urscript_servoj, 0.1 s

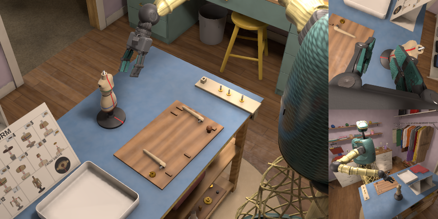R joints 107 69 56 108 113 38 -37, 721 -325 299, 32 53 -78, 87 -50 2, 44. Torso joints 829. Base. Camera 445 940 1400, 8 -69 -72, -100 -9 -2
servoj([1.8654, 1.1988, 0.9848, 1.8847, 1.9758, 0.6554, -0.6396])
rq_move(155)
set_torso([0.829])
set_base([0.000, 0.000, 0.0000])

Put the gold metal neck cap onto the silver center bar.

servoj([1.9168, 1.1744, 0.9065, 1.9962, 1.7877, 0.6664, -0.4023])
set_base([0.000, 0.000, -0.0002])
